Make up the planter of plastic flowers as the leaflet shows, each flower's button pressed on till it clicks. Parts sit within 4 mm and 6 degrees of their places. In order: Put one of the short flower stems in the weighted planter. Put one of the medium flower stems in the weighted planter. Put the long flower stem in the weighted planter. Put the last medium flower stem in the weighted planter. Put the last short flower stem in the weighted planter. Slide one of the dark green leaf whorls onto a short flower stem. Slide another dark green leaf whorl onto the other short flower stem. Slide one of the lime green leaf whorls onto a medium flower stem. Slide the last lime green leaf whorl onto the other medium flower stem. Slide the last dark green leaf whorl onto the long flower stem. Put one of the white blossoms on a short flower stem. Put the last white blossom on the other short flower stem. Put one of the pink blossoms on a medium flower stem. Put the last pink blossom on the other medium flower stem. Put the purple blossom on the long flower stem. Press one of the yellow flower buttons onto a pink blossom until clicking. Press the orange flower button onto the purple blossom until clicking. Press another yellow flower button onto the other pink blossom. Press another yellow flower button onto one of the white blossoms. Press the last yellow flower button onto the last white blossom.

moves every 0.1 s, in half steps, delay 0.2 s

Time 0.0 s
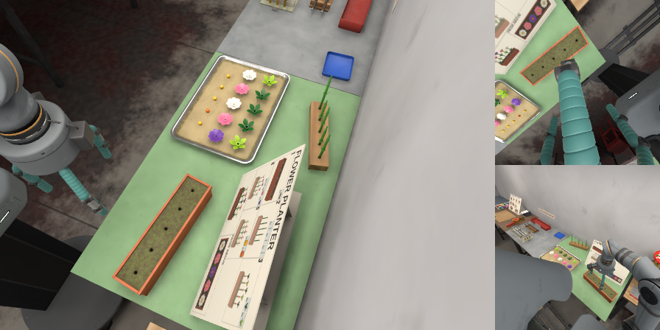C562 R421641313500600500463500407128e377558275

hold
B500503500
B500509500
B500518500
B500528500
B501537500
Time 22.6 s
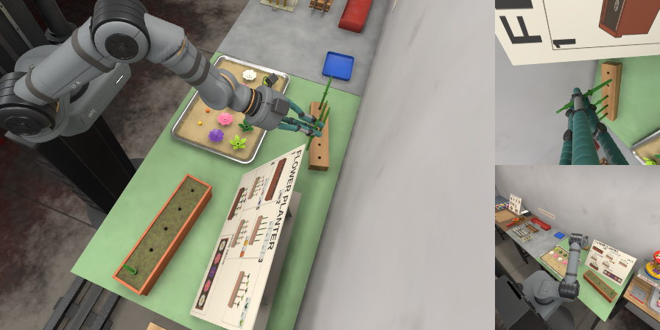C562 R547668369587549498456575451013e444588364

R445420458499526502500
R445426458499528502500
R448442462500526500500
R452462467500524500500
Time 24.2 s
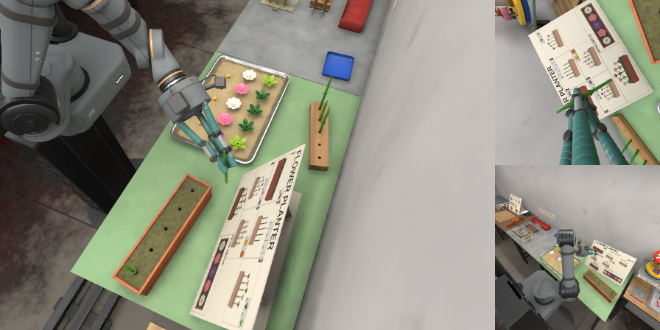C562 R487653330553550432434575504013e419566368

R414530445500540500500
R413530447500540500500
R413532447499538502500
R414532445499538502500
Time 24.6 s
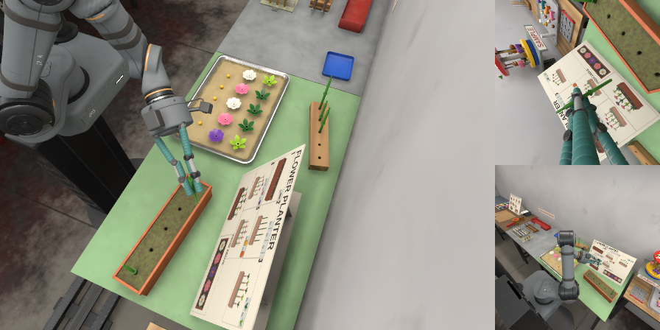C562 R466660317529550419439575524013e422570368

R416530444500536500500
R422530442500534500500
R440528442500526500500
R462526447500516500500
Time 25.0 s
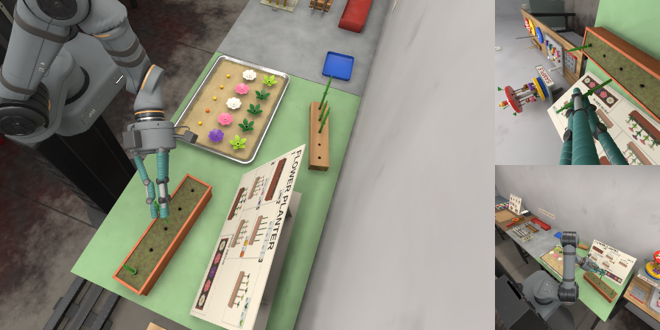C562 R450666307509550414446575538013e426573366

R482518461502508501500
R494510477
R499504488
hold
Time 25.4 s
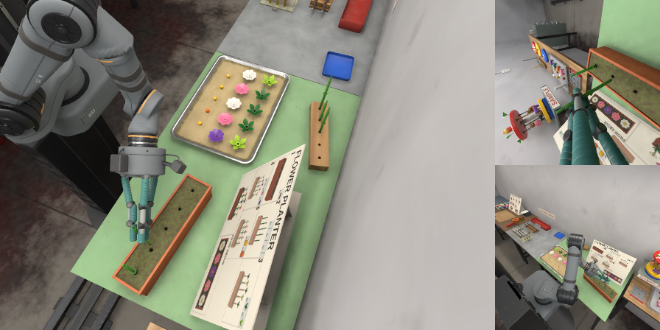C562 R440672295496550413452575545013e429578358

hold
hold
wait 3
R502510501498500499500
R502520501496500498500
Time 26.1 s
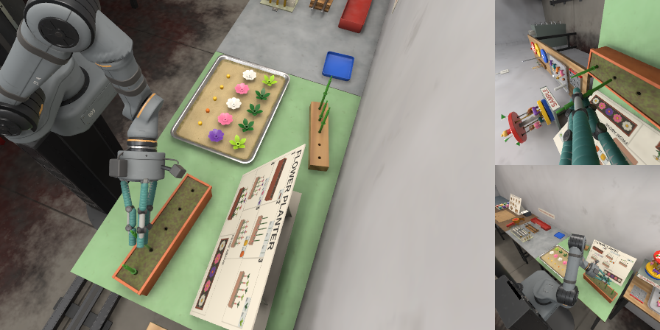C562 R440672294496550414452575546013e429578357

R502524501e511526505
R500524500
R498530499
R500536500
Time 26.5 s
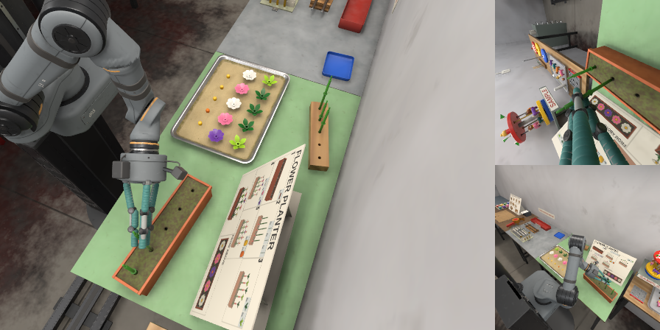C562 R441676294497548413452576544013e431582358

R502532501
R500522500
R500510500
hold
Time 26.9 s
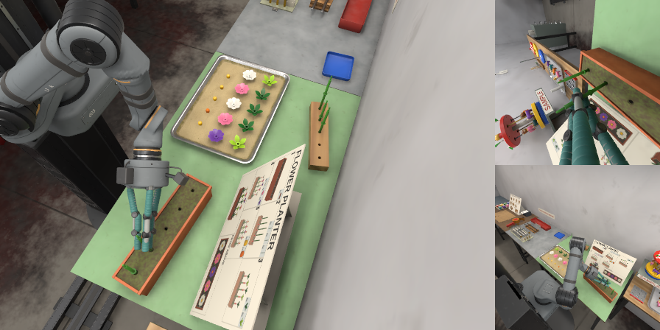C562 R441683294496548413452576544013e436589358

hold
R500504500502500501522
hold
hold
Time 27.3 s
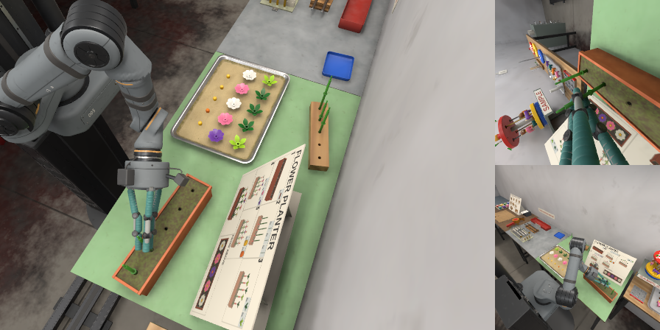C562 R441683294497548413452576544013e436589358

hold
hold
hold
hold
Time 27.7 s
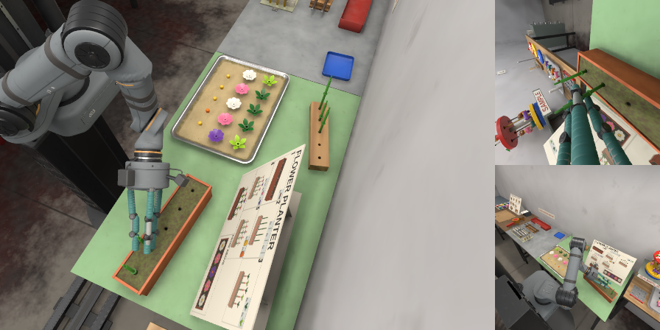C562 R441684294497549413452576544033e436589358

hold
R500492513
R502484530500500500509
R512474556500496500500
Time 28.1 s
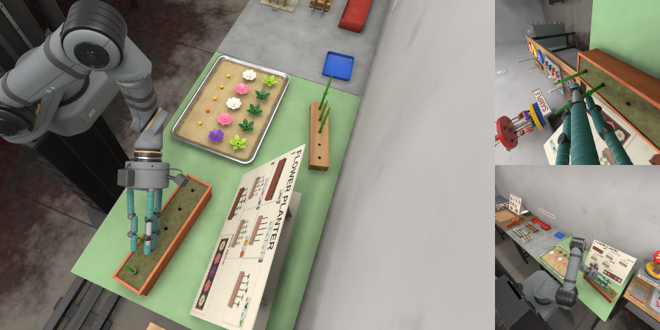C562 R440684294496549413452576545035e436589358

R524470575500490500500
R545478584500482500500
R567488584499474502500
R577494582499470502500e501498559
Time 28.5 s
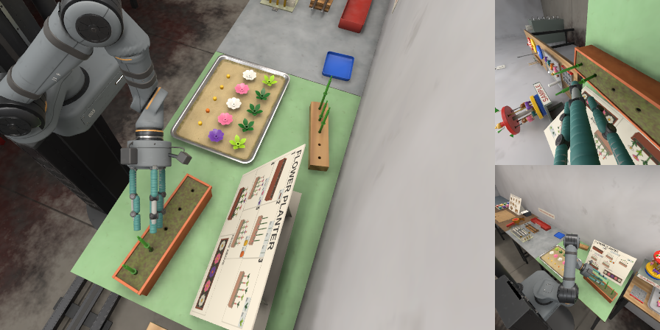C562 R446678310504549413449576541044e434583371

R580498581500468500500e494502551
R578498580500466500500e494506546
R578498580500466500500e501504543
R580498581500466500500e498500535
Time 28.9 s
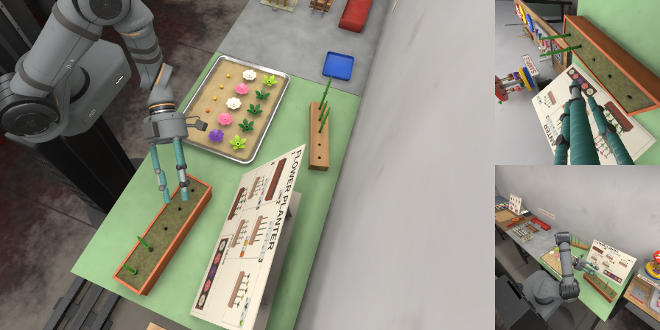C562 R461677325522549416441575529044e434583380

R582498582500466500500
R580496581500466500500
R579496583500466500500
R579498583502466501500
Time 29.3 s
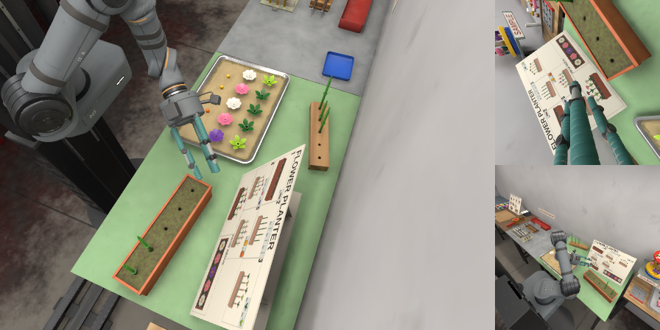C562 R481676345544549425435575511044e434584390

R579498583503466499500
R579496583501464498500
R577496582500464500500
R579498583500466500500
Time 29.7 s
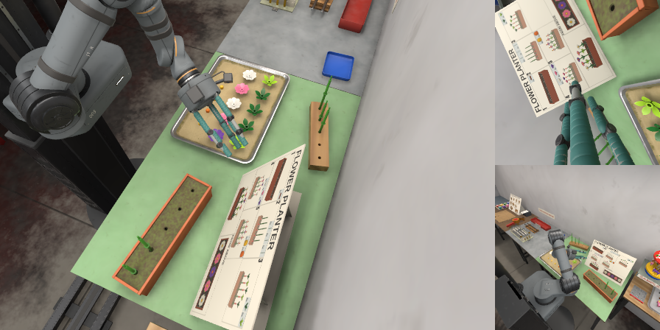C562 R496676361559549436434575497044e436584394

R579498583503466499500
R578496585503464499500
R576496584500464500500
R576498584500464500500
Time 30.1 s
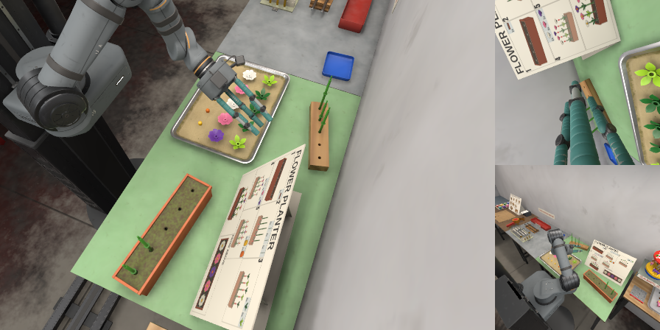C562 R513675379573549453437575480044e439585397

R578498585502464501500
R577496582503466499500e521516495
R575496581503466499500
R573498582502464501500
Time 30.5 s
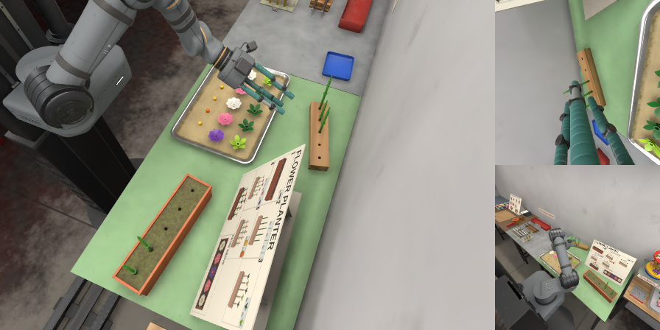C562 R530675398583550473444575464044e444587398

R574500580502464501500
R570504565503472499500
R558508545503480499500
R541508525500488500500
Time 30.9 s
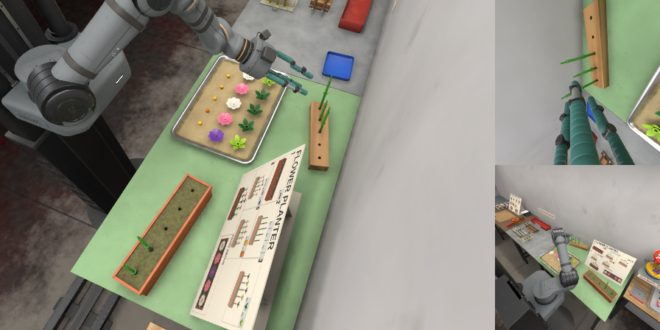C562 R546675415586550494453575452044e451591398

R525508508500494500500
R513506502
R505502498
hold
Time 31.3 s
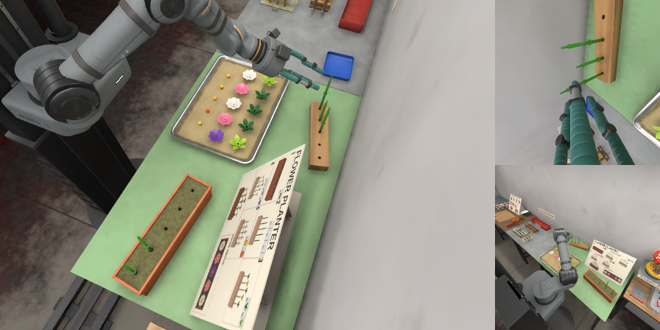C562 R554676421587550500457574449044e457595399

hold
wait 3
R507504499
R519510498
R534520499
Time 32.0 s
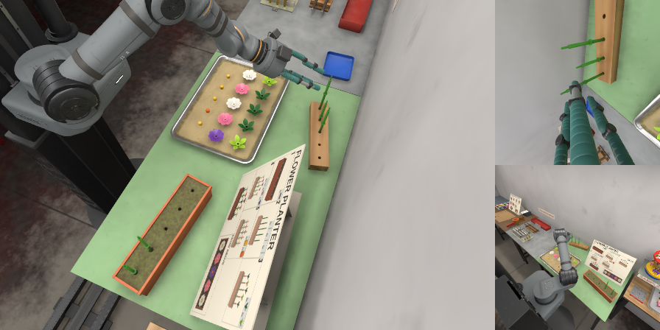C562 R555676420587550501457575449044e458596398

R545526500
R545526500
R540522500
R527516500
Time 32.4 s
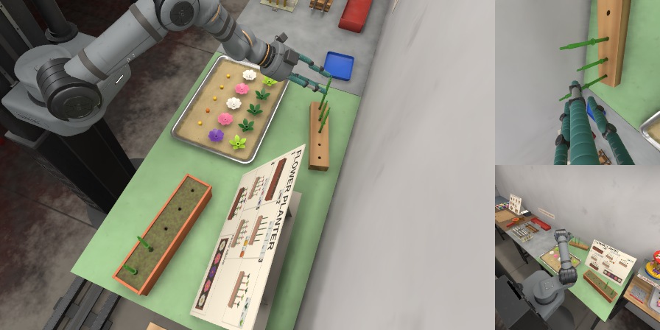C562 R563681420587550500457575449044e464602399

R516510499
R506504501
hold
hold
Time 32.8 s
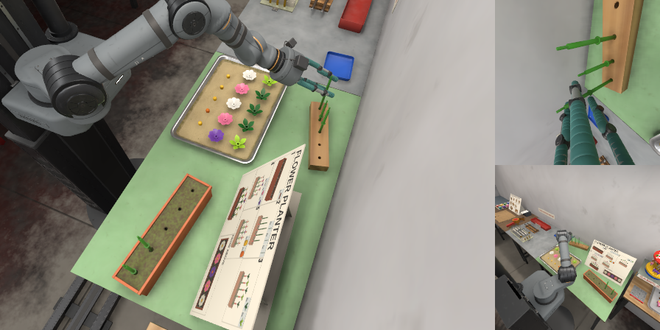C562 R568684420587550501457575449044e467606400

R500500500500500500464
hold
hold
hold
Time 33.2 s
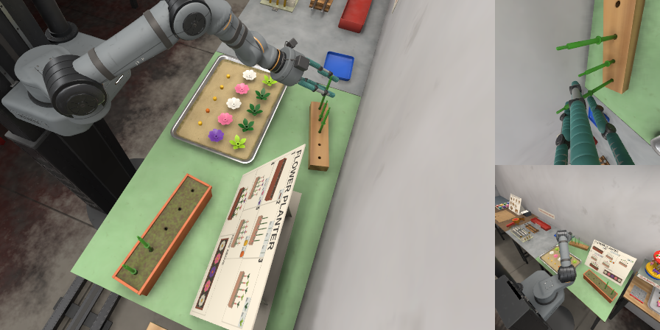C562 R568684420587550501457575449040e467606400

hold
hold
hold
hold
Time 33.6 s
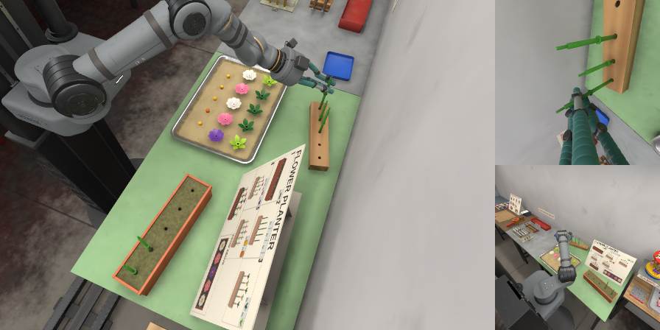C562 R568684420587550501457575449014e467606400

hold
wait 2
R500486500
R500470500
R500452500
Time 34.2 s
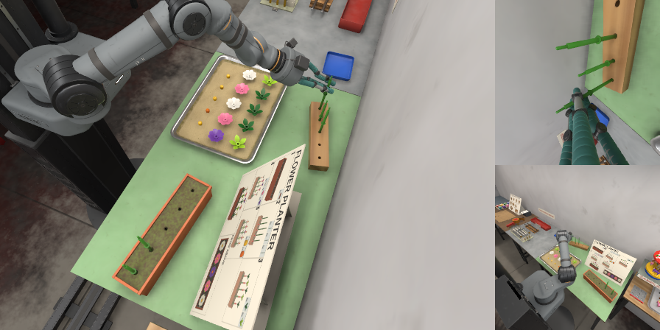C562 R568683420587550501457575449013e467605400

R498442499
R487442500
R470450498
R445464492500502500500
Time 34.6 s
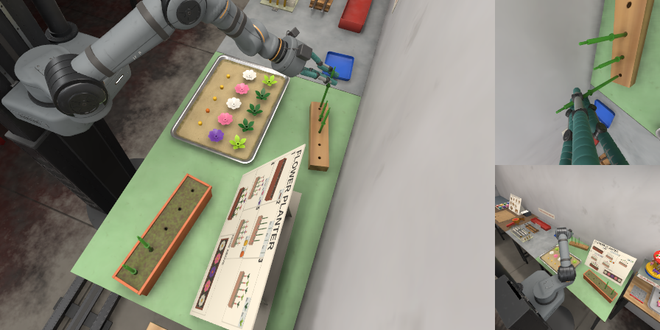C562 R568673420587550501457575449013e465598399

R423478483500508500500
R414488463500518500500
R415494441500526500500
R420498428500532500500
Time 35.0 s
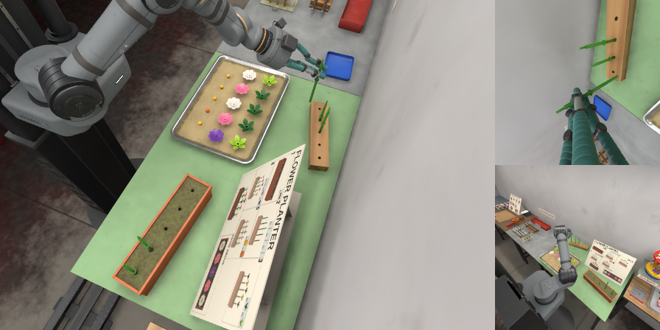C562 R552666416587550496455575452013e454586397

R422500420499536502500
R423500418499538502500
R422500420497538501500
R422500420497538501500
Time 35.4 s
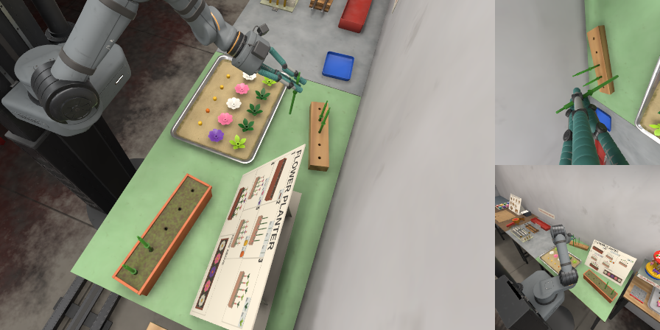C562 R535665400583550476445575465013e445581396

R423500418499538502500e472494497
R423498418500538500500
R418498418500538500500
R420500419497538501500
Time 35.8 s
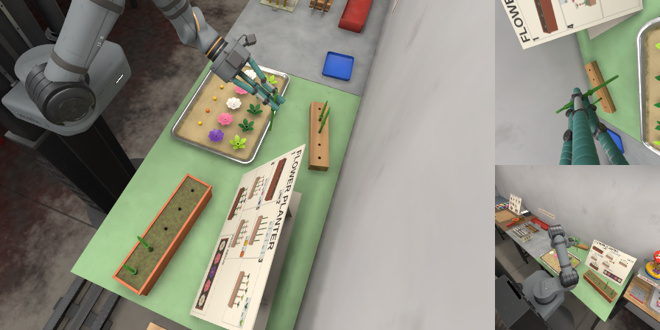C562 R520664385575550457438575478013e440578395

R422500420497538501500
R422498420500538500500
R419498421500538500500
R419500421499538502500
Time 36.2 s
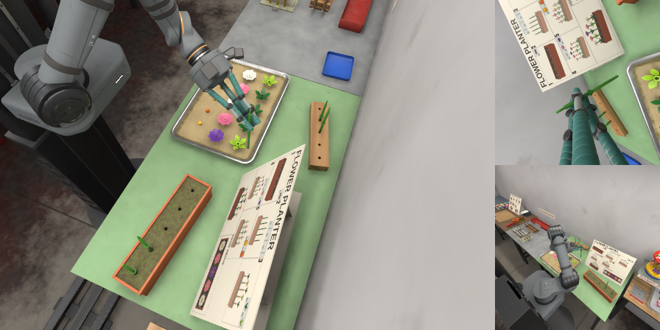C562 R500664365559550437434575498013e435575393

R419500421497538501500
R420498419497538501500
R419498421500538500500
R419498421500538500500e490496466
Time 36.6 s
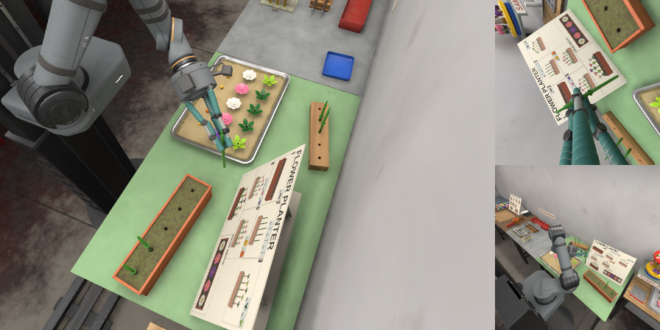C562 R485663350543550425435575513013e434574390

R419498421499536502500
R418498422499536502500
R418498422498536499500
R423498422498534499500
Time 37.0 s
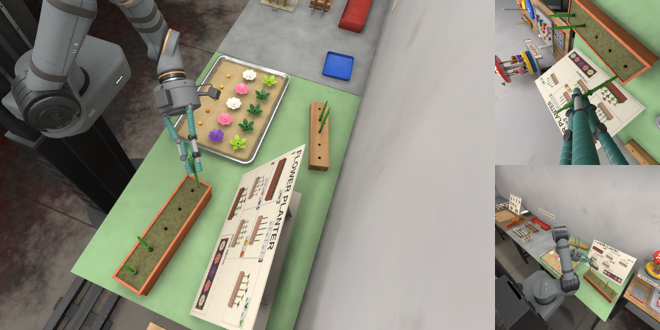C562 R465663331519550416442575532013e431572381

R429500423499532502500
R449508429499524502500
R468512439500514500500
R483512458500506500500
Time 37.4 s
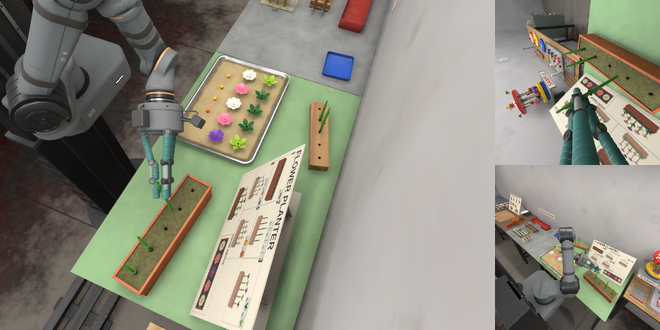C562 R450663315499550413450575544013e431571371

R492508476500502500500
R498504490
R502500496
R501500498
